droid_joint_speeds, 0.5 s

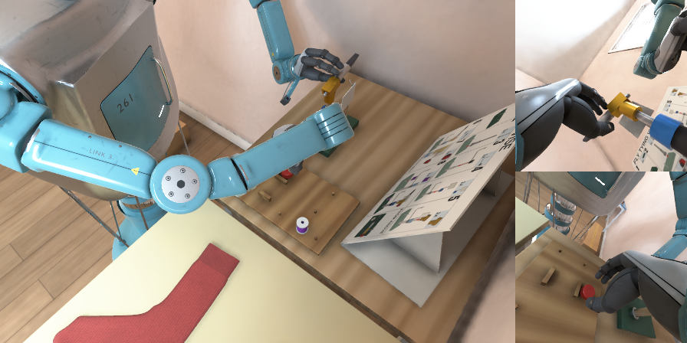R joints 73 -3 -64 52 90 -95 -92, 467 42 842, 0 0 -100, -80 60 0, 41, tips 15 19 124, 24 74 126, 6 75 125. L joints 72 57 -112 96 -106 -81 142, 535 216 980, 92 -38 8, 22 32 -92, 26, tips 15 -27 125, 24 -68 126, 6 -67 126. Torso joints 262. Base. Camera 607 -470 1507, -24 56 -79, 95 31 -7

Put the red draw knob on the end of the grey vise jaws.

[0.00, 0.00, 0.00, 0.00, 0.00, 0.00, 0.00, 0.58, 0.000, 0.000, 0.000, 0.000, 0.000, 0.000, 0.000, 0.000, 0.000, 0.04, 0.06, 0.00, 0.07, 0.05, 0.10, 0.06, 0.68, 0.000, -0.003, 0.000, 0.000, 0.002, 0.000, 0.000, 0.000, 0.000, 0.000, 0.000, 0.000, 0.000]
